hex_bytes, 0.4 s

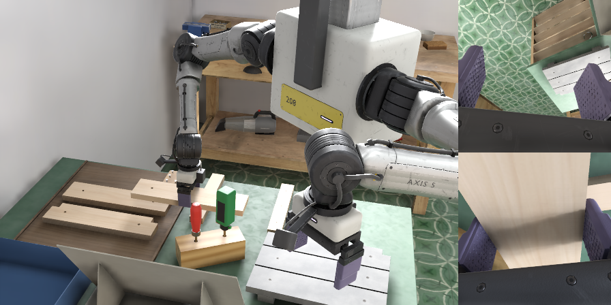R -107 993 1465, -1 100 0, 24 0 97, 87. L 150 566 667, 0 100 0, -60 0 80, 94. Base. Camera 1088, 1 50 87, 100 -2 0

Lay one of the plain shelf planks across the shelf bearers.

37E8D27FA7EC7F181B2F2800800800800800800000800800800
